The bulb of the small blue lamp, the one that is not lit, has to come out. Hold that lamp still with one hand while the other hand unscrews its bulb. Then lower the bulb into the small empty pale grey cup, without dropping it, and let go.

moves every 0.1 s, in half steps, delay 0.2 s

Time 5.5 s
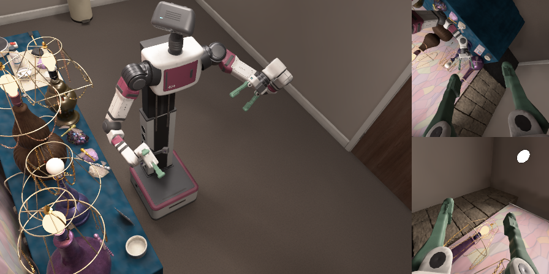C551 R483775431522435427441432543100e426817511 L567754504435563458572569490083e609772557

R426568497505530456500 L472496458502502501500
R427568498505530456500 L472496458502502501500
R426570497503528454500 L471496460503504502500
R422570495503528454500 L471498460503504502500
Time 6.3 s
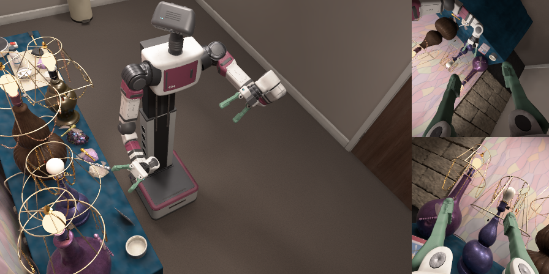C551 R449807430448450430432474569100e443823517 L555753486431563464570571489083e595770536

R413556480502528461500 L477498473503502499500
R422550481501526465500 L481498478
R433542483502524468500 L485500483500502500500
R449530486500518474500 L488500490502502501500
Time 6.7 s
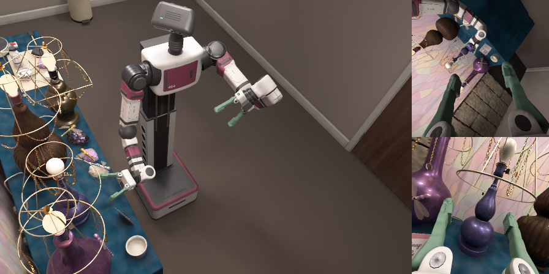C551 R430820427423469444444492582100e445822509 L550752479431564468570571490083e589767529

R466516490499512483500 L493500493
R483506494
L500498500
L499498502
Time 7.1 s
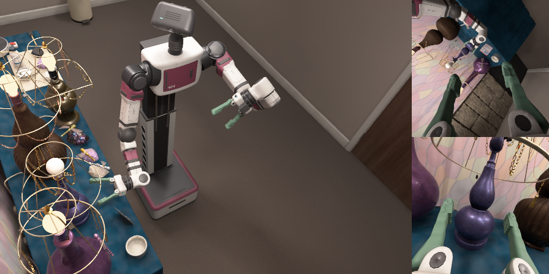C551 R420826425413482455454500589100e446819502 L547753477430565469570571490083e586766527

hold
hold
hold
hold
R499498497
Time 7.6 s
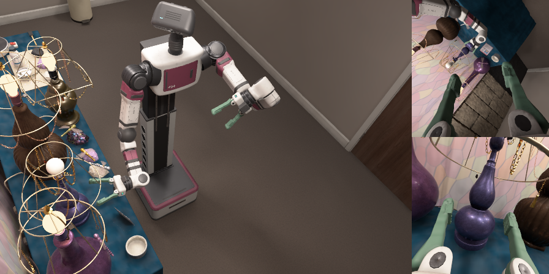C551 R420826424413482454454500589100e445819502 L547752477430564469570571490083e586766527

hold
R500500500
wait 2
R492500497
R484500495
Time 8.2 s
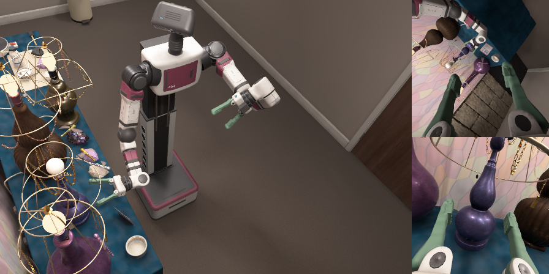C551 R420826424413482454454500589100e445819502 L547752477430564469570571490083e586766527

R470502490 L500500500501500498500
R459502486
R451500480
R448498478
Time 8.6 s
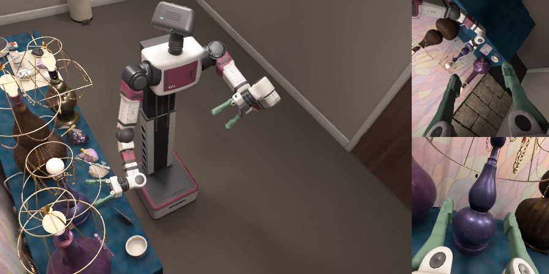C551 R415826422413482454454500589100e444818501 L547752477431565469570571491083e586766527

R449494476
R449492476
R455492478
R463492481
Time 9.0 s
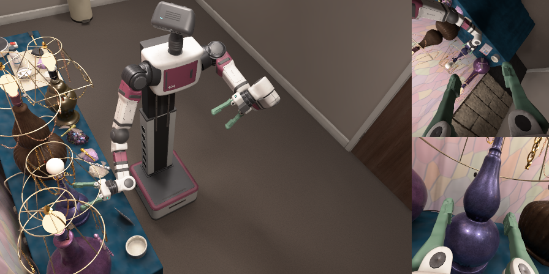C551 R403825417413482454454500589100e438815497 L547752477431565469570571491083e586766526

R472492484
R479494489
R484496492
R489498495
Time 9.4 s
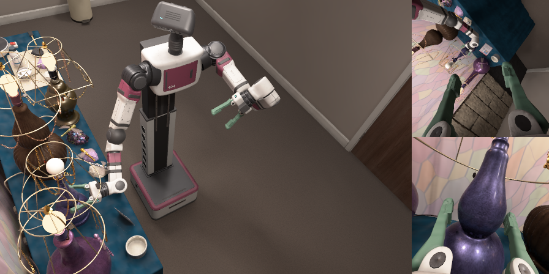C551 R396824413413482454454500589100e435812494 L547752477431565469570571491083e586766526

hold
hold
R500500500500500500460
R500500500500500500460
R500498500500500500460
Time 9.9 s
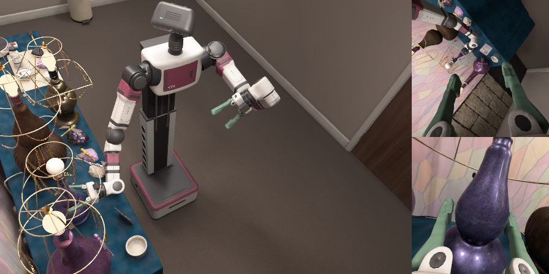C551 R393823412413482454454500589100e434811492 L547752477431565469570571491083e586766526

R500498500500500500460
R500500500500500500460
R502500501500500500490
R502500501500500500490
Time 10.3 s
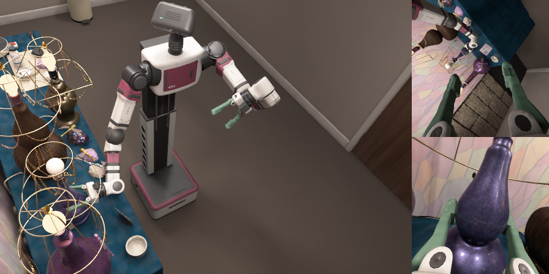C551 R393823412413482454454500589088e434811492 L547752477431565469570571491083e586766526

R502500501500500500490
hold
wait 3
R503498499 L498500499
R505494496 L498500496
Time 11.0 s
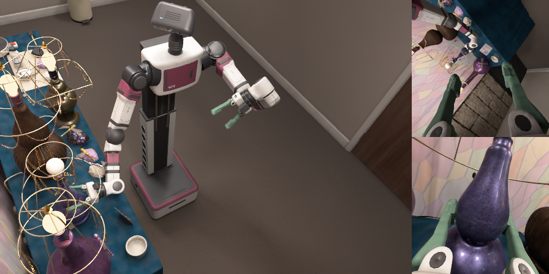C551 R393823412413482454454500589088e434811492 L547752477431565469570571491083e586766526

R513488491500496500500 L498500496
R519480486500492500500 L499500494502500501500
R527470484498490499500 L499500494
R533462486499488502500 L500502496502500501500
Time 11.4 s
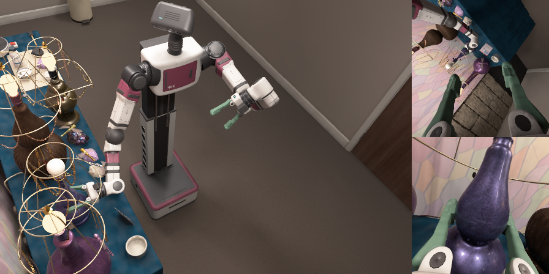C551 R394823411414483453452499588088e434811493 L546752476431565469570570491083e585766526

R535458494498484503500 L502500501
R535464501500480504500 L498498503500502500500
R536472507501478506500 L493498500502502501500
R537480509500478507500 L489500495503500499500
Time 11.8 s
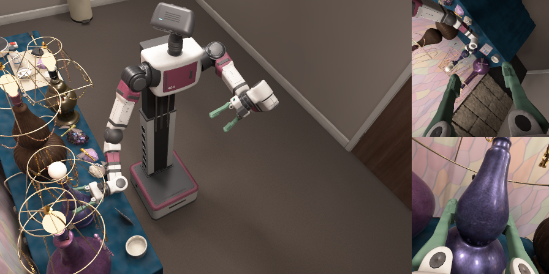C551 R401818407420483443443498582088e432812495 L545753473430565471570571492083e584765525

R538484511500478507500 L489502491503500499500
R539486513502478508500 L490502489
R540484516502478511500 L489500491503500499500
R539480520502478511500 L490500493504502500500
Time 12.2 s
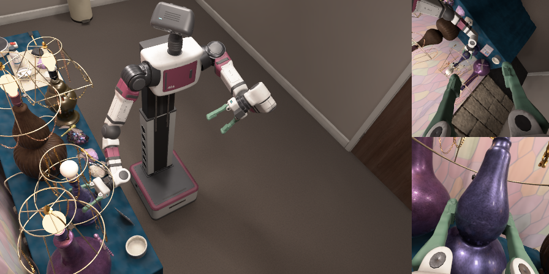C551 R409816409431481430429494571087e428814502 L542753470430566473570571493083e581764523

R536478521502478511500 L487502491504502500500
R536480521502480511500 L483502489503500499500
R535480523503482514500 L483500489503500499500
R535482523503482514500 L484502487503500499500
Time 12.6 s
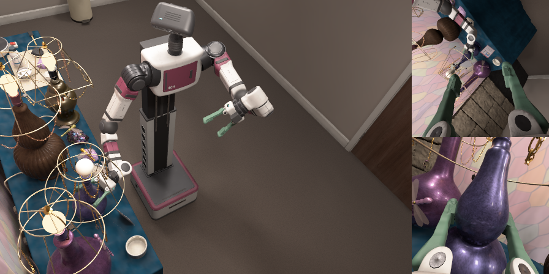C551 R417814412446478419419485557087e423815510 L538754466430567477570571495083e578761520

R537484524503480514500 L484504487503500499500
R538484527505480515500 L483504489504502500500
R537486531506482516500 L482502491504502500500
R536488533505482515500 L484502492503500499500
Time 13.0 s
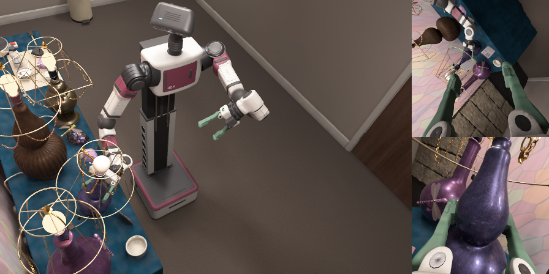C551 R425812416461477411414474544087e419815517 L533755462430568479570571497083e574758518

R538490534502482516500 L482504491504500498500
R539492532502484516500 L482504491504500498500
R542496532502484516500 L482504491503500499500
R546496532502482516500 L484504492503500499500
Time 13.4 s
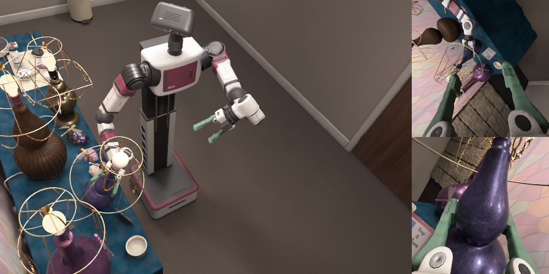C551 R433812423476476406413462531087e416815524 L529756458431570483571570499083e569755516

R549498531503480514500 L487504494
R549498531503480514500 L488504497501500498500
R550500530502480516500 L486504496504500498500
R552502526502482516500 L486502496
